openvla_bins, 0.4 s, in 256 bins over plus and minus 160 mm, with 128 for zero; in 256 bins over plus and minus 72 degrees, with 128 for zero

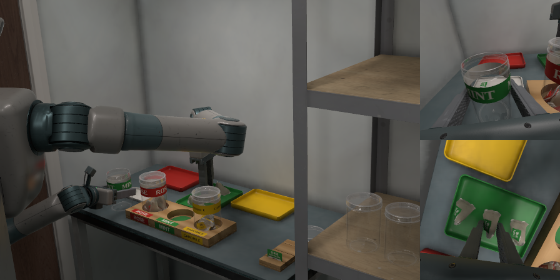R -9 173 2083, 6 95 31, -47 30 -83, 29. L -302 171 2073, 46 -3 89, 89 10 -45, 79. Base. Camera 871, -6 -95 -32

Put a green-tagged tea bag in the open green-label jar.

68 74 106 128 117 124 53 128 128 128 128 128 128 129 128 128 128
